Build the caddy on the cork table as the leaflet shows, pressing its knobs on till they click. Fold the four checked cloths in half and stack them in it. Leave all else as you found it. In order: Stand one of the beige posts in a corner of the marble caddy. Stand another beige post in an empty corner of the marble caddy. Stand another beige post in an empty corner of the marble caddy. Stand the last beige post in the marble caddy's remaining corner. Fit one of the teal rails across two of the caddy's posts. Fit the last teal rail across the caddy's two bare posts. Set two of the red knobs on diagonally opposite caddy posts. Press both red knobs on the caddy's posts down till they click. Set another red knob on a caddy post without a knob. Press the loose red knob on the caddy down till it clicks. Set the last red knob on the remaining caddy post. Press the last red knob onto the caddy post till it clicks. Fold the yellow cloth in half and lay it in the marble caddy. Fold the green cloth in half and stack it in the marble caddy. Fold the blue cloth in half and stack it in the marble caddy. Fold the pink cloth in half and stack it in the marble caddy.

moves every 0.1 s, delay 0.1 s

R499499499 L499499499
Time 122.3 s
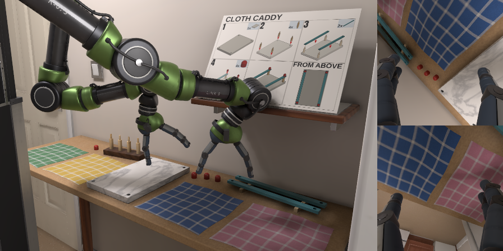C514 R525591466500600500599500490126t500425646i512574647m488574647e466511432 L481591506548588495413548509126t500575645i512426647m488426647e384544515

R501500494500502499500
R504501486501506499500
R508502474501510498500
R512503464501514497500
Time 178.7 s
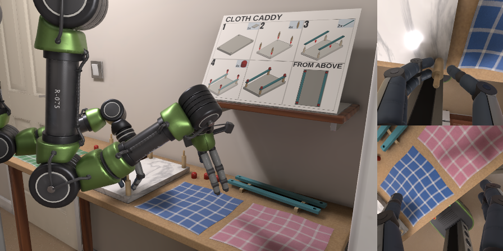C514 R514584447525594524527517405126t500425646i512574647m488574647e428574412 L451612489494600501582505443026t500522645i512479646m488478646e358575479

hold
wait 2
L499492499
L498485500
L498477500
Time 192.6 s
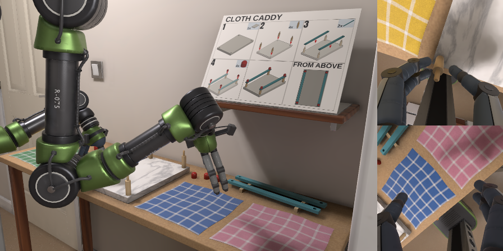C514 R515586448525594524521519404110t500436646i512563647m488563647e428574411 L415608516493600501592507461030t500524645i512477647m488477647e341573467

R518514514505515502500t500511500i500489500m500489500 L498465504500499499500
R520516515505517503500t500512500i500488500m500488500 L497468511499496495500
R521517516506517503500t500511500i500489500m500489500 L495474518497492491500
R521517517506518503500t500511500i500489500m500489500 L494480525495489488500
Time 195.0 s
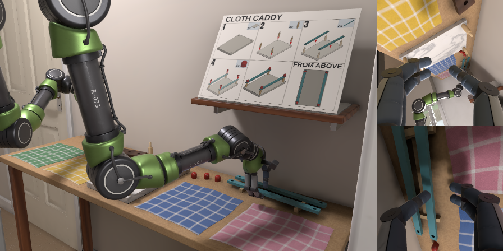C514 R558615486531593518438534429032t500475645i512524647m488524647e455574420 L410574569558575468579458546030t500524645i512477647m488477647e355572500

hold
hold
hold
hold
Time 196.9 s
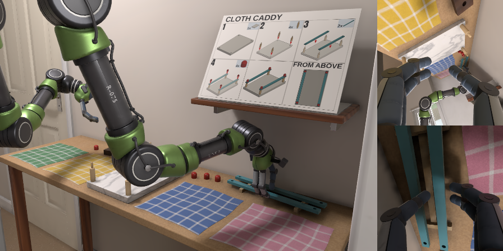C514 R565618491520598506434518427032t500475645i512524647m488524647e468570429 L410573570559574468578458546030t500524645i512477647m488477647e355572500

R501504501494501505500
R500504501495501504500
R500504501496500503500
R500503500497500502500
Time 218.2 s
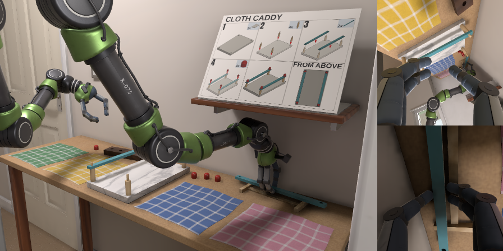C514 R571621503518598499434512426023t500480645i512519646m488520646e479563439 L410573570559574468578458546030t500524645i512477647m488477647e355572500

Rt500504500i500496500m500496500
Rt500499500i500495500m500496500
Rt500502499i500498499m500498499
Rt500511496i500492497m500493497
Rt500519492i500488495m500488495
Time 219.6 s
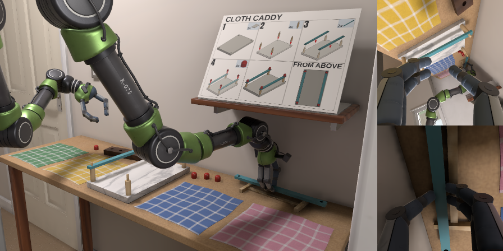C514 R571619503518598499434512426014t500484644i512516646m488516646e479563439 L410573570559574468578458546030t500524645i512477647m488477647e355572500

R491492490
R488495487
R484497483
R481499479
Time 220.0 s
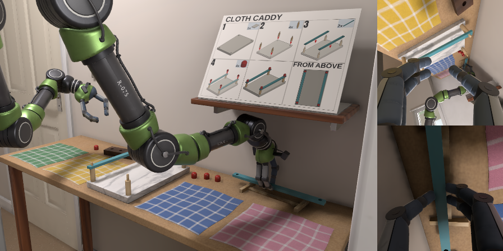C514 R568617500518598499434512426014t500484644i512516646m488516646e476565437 L410573570559574468578458546030t500524645i512477647m488477647e355572500

R477499475
R473499471
R468498466
R464497461
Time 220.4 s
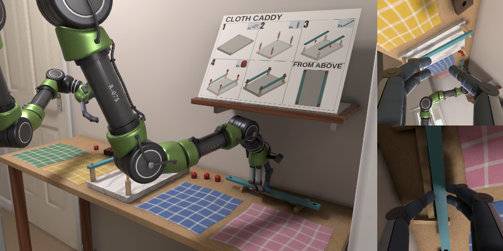C514 R560617492518598500434512426014t500484644i512516646m488516646e469569431 L410573570559574468578458546030t500524645i512477647m488477647e355572500

R461493459
R461488458
R461484458
R462482459
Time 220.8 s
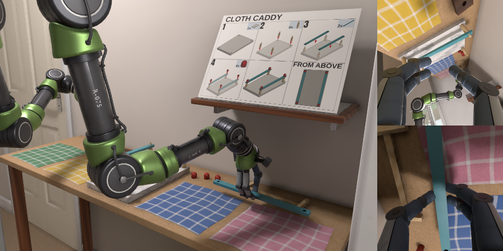C514 R548614479519598500434512426014t500484644i512516646m488516646e455574421 L410573570559574468578458546030t500524645i512477647m488477647e355572500

R462483465499497500500
R464484473499493501500
R466485482498488501500
R469487489498484501500
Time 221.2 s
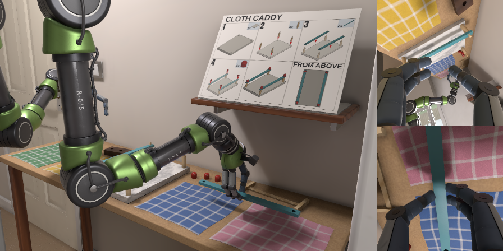C514 R535609468519598500437512423014t500484644i512516646m488516646e442575413 L410573570559574468578458546030t500524645i512477647m488477647e355572500

R470488493497482501500
R470488495498482502500
R470488495498482502500t500517493m500484494
R470488495498482502500
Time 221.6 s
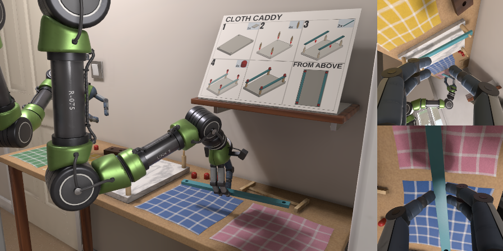C514 R525605466517598501453509412014t500484644i512516646m488516646e436575409 L410573570559574468578458546030t500524645i512477647m488477647e355572500

R470489495497481502500
R470489495497481501500
R470489495498481501500
R471489496498482502500
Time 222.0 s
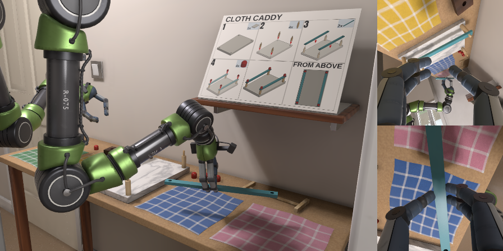C514 R515601464516599501473505404014t500484644i512516646m488516646e431574406 L410573570559574468578458546030t500524645i512477647m488477647e355572500

R471490500498482502500
R472491505498482501500
R473494512499481501500
R474496518500481501500
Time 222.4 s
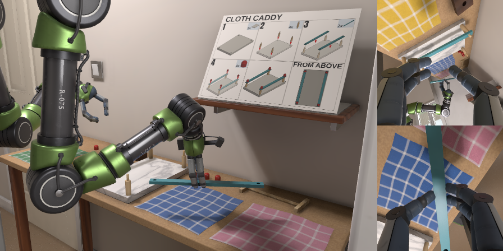C514 R506598465514599502494503400014t500484644i512516646m488516646e428573404 L410573570559574468578458546030t500524645i512477647m488477647e355572500

R475497522500481501500
R476497524500481500500
R475497524500481500500
R475497524500481500500
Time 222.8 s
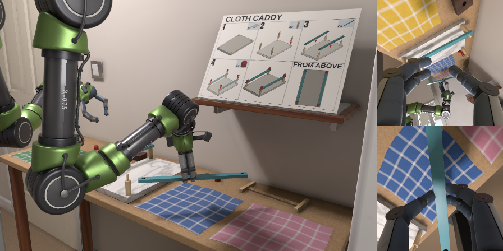C514 R498597472513599505516502401014t500484644i512516646m488516646e429573403 L410573570559574468578458546030t500524645i512477647m488477647e355572500

R475497524501482501500
R475497524501482501500
R476497523501482501500
R475497523500481501500
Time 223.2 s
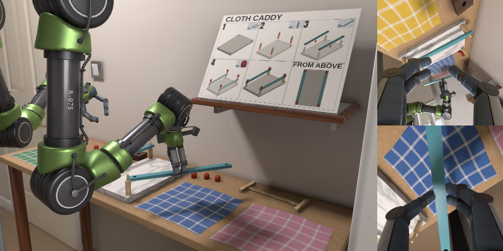C514 R489596481512599507536503407014t500484644i512516646m488516646e432574403 L410573570559574468578458546030t500524645i512477647m488477647e355572500

R476497524500481500500
R475498525500481500500
R476498529501481500500
R476498534501481501500
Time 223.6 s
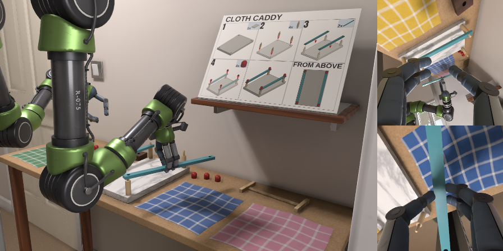C514 R481596489510599509556502417014t500484644i512516646m488516646e437574405 L410573570559574468578458546030t500524645i512477647m488477647e355572500

R478499538500482501500
R480500540500484501500
R482500538500486501500
R484499534501488500500
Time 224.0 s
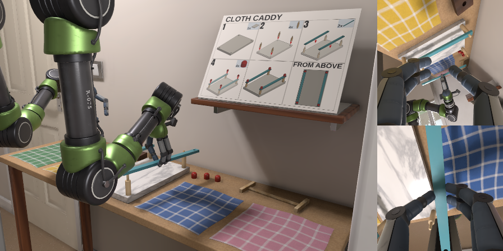C514 R474596502508599511571502430014t500484644i512516646m488516646e442575413 L410573570559574468578458546030t500524645i512477647m488477647e355572500

R487499528501490500500
R490500523501491500500
R494503519
R497505515t500516494i500483493m500484493
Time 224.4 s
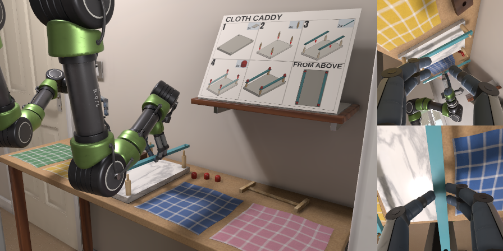C514 R470596512506599512579503439014t500484644i512516646m488516646e446574421 L410573570559574468578458546030t500524645i512477647m488477647e355572500

R499504510
hold
hold
hold
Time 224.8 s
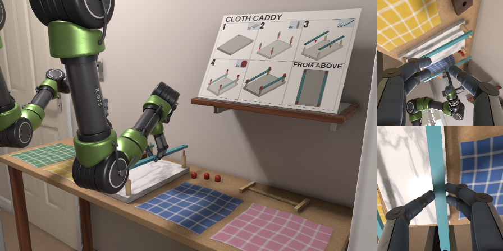C514 R469597516506599513580503440015t500484644i512515646m488515646e447574424 L410573570559574468578458546030t500524645i512477647m488477647e355572500

hold
R501501498502499501500
R503503498503499502500
R503505498
R502505498502500501500
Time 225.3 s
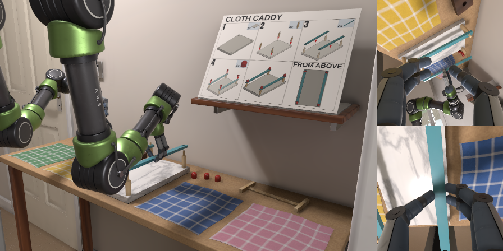C514 R470598515505599515580505440015t500484644i512515646m488515646e447574424 L410573570559574468578458546030t500524645i512477647m488477647e355572500

R501505499
R500504499
R500504499
R500504499
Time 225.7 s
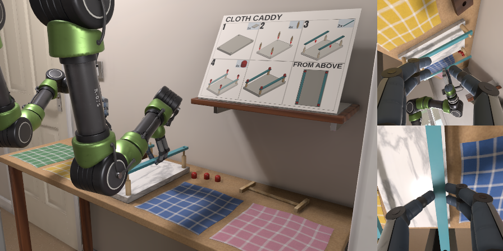C514 R470600515504599516580506440015t500484644i512515646m488515646e447574422 L410573570559574468578458546030t500524645i512477647m488477647e355572500

R500504499
R500504499
R500504499
R500503499
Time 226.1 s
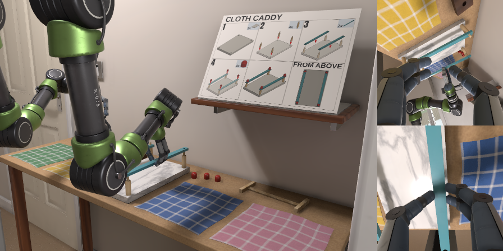C514 R470601515504599516580506440015t500484644i512515646m488515646e447574422 L410573570559574468578458546030t500524645i512477647m488477647e355572500

R500502499
hold
hold
hold
R500501499
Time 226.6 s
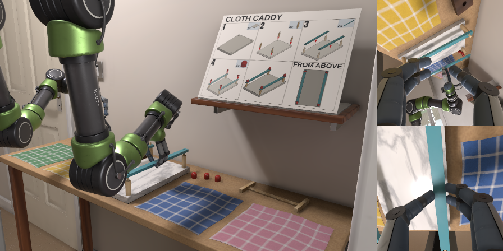C514 R470602515504599516580506440015t500484644i512515646m488515646e447574422 L410573570559574468578458546030t500524645i512477647m488477647e355572500

R500503499
R500505499
R500506499
R499506498
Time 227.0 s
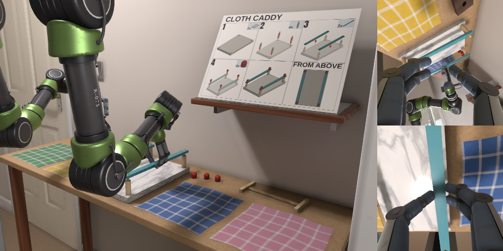C514 R470603515504599516580506440015t500484644i512515646m488515646e446574422 L410573570559574468578458546030t500524645i512477647m488477647e355572500

R499506498
R499506498
R500505499
R500504499
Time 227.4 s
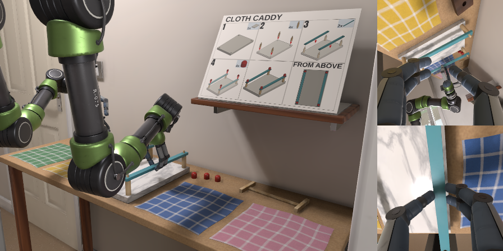C514 R470606515504599516580506440015t500484644i512515646m488515646e446574421 L410573570559574468578458546030t500524645i512477647m488477647e355572500

R500503499
R500503499
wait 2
Rt500509497i500491497m500492498
Rt500501500i500500501m500500501
Rt500499500i500502500m500502500
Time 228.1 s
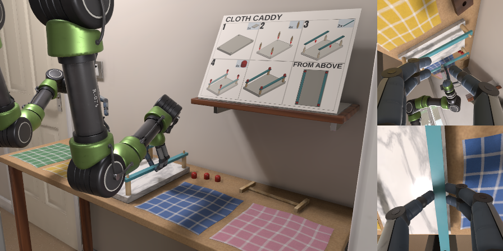C514 R470606515504599516580506440015t500483644i512515646m488515645e446574421 L410573570559574468578458546030t500524645i512477647m488477647e355572500

Rt500497500i500503500m500503500
Rt500497499i500503499m500503499
Rt500494500i500507500m500506500
hold
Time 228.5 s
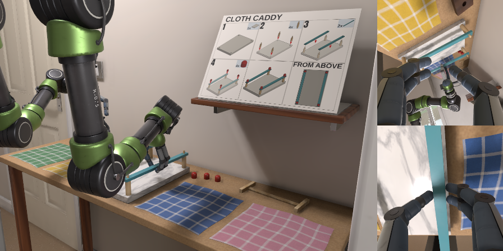C514 R470607515504599516580506440021t500480645i512518646m488518646e446574420 L410573570559574468578458546030t500524645i512477647m488477647e355572500

Rt500496501m500505501
hold
hold
Rt500499500i500501500
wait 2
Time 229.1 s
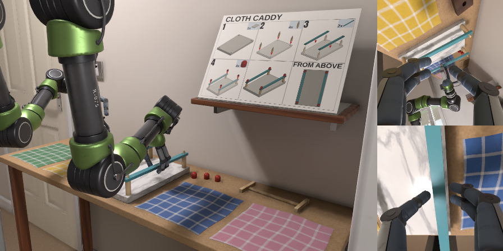C514 R470607515504599516580506440032t500475645i512524646m488524647e446574420 L410573570559574468578458546030t500524645i512477647m488477647e355572500

R500493499 L498502503501501501500t500503500i500498500m500498500
R499486498 L496504507503503502500
R499478497 L494507511505505503500
R499475496 L493508513506506504500
R502478493500504501500 L492510515506506504500
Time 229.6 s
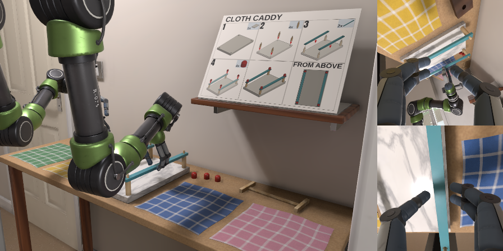C514 R470603515504599516580506440033t500474645i512525646m488524647e446574421 L409575572556576468580459543034t500526645i512475647m488476647e355571502

R504485490500508501500 L492511517507507505500
R507492485501513502500 L491512519508508505500
R509497482501516502500 L490513520509509506500
R511499479501519502500 L489514521510509506500
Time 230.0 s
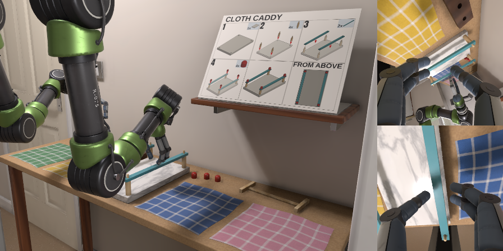C514 R471598513504599516576507435033t500474645i512525646m488524647e446574420 L406579578550581470585460533034t500527645i512475647m488475647e356570508

R512500478501520502500 L489514522510510506500
R513500477501521502500 L489515523510510506500
R513500477501521502500 L489514523510510506500
R513500477501522502500 L489515523510509507500
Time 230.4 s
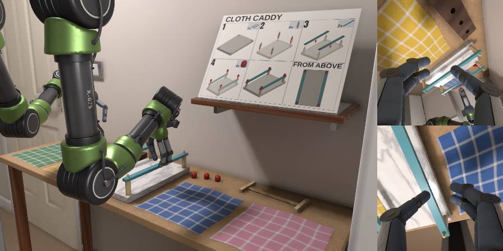C514 R475598506505599516559510420033t500474645i512525646m488524647e442575413 L402584586541587474591463519034t500527645i512475647m488475647e356567514

R513500477502522502500 L489515522510509507500
R513501477502521503500 L489514523510509507500
R513502479502521503500 L489514522510510506500
R516509488502521502500 L489514523510510506500
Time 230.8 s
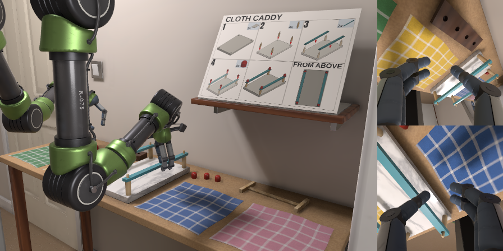C514 R479598499506598516537513408033t500474645i512525646m488524647e437574406 L398589594532593480595468505034t500527645i512475647m488475647e356564520

R519516498504521502500 L489515522510510506500
R522524506505521502500 L489515523510509506500
R523527511506520502500 L489516523510509507500
R523527514506520502500 L490516523509509507500
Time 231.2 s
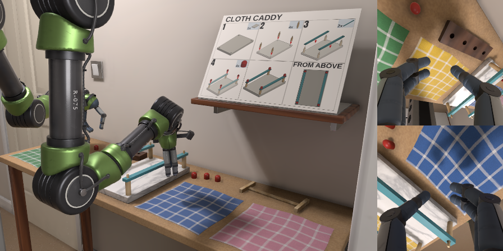C514 R485602497507598518513517402033t500474645i512525646m488524647e435574402 L394595602524596488596475491034t500527645i512475647m488475647e357561526

R523526519506519501500 L491518522508509507500
R523520530505516501500 L493519522507509507500
R521514542503511500500 L495521521506508507500
R519508548501507500500 L496521520504507507500
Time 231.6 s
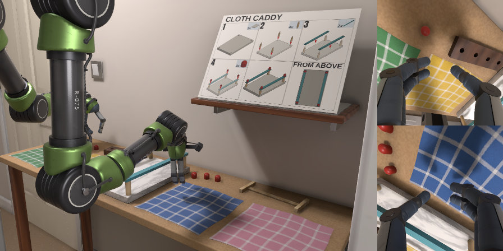C514 R493611503509597522492523403033t500474645i512525646m488524647e436574405 L391601610516599494596484479034t500527645i512475647m488475647e358558531

R516506546500505499500 L497520518503506507500
R513504540500504499500 L497518515503505507500
R511503534501504499500 L498515513503504506500
R509502528501503500500 L498513511503504505500
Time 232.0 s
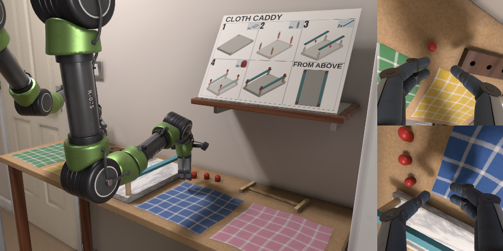C514 R499614519511597522484523404033t500474645i512525646m488524647e445575417 L390608617507600497596492471034t500527645i512475647m488475647e359553537

R508502524501503500500 L498512510502503504500
R507502520 L498510509502503504500
R506501517500502500500 L499509508501503503500
R504500510 L500505505501502502500
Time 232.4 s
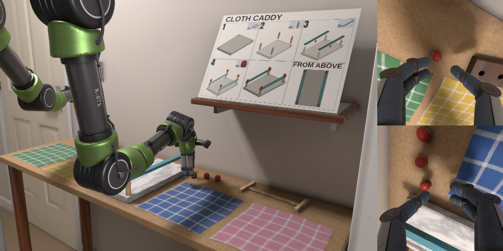C514 R502615528512597522481524405033t500474645i512525646m488524647e449574424 L389613621502600499595498468034t500527645i512475647m488475647e361550541

hold
hold
hold
hold
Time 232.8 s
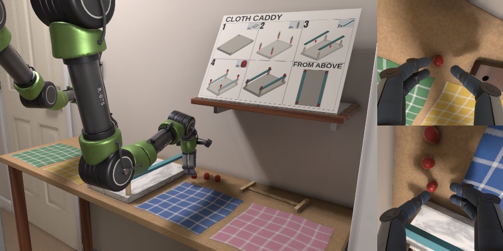C514 R503615531512597522480524405033t500474645i512525646m488524647e450573427 L389615622500600500594500466034t500527645i512475647m488475647e361548543

R500500499
hold
R501501499
hold
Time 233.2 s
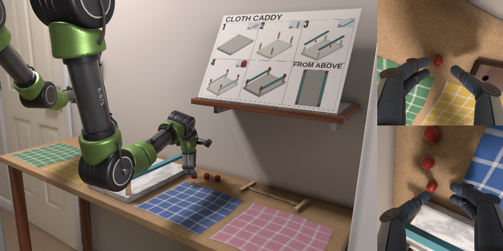C514 R503615531512597522480524405033t500474645i512525646m488524647e450573427 L389615622500600500594500466034t500527645i512475647m488475647e361548543

hold
hold
R501500503499500500500 L500501498
R502501507498500501500 L500505498
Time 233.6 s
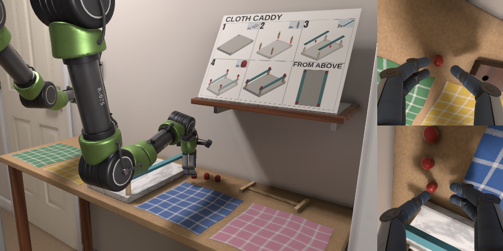C514 R503615531512597522480524405033t500474645i512525646m488524647e450573427 L389614622500600500594500466034t500527645i512475647m488475647e361548543

R503502511496500501500 L500508499
R504503513495500501500 L500510499
R504505514495501501500 L500509499
R503506513494501501500 L500509498
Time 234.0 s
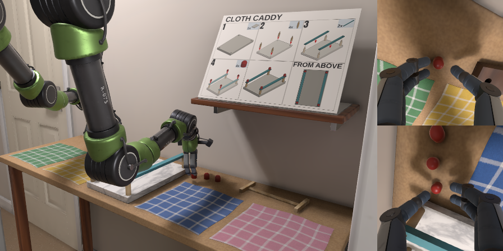C514 R504616534511598517480519404033t500474645i512525646m488524647e452572431 L389617622500600500594500466034t500527645i512475647m488475647e361547543

R502507509494500501500 L500508498
R501509505494500501500 L500508498
R501509502495500501500 L500507498
R501509501496501501500 L500506498
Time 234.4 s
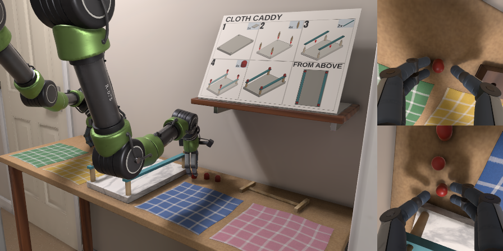C514 R505619538510599510479512403033t500474645i512525646m488524647e455571437 L389621622500600500594500466034t500527645i512475647m488475647e361547544

R501508500496501501500 L500505498
R500508499497500501500 L500505498
R500505499498500501500
hold
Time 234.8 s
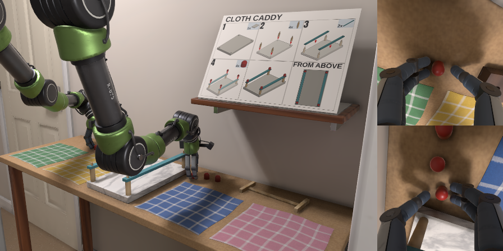C514 R505622538509599506478508403033t500474645i512525646m488524647e456570440 L389623622500600500594500466034t500527645i512475647m488475647e361546544

hold
R500500499
Rm500501500
hold
Rt500504500i500495500m500496500 Lt500496500i500505500m500505500
hold
Rt500504500 Lt500496500i500505500m500505500
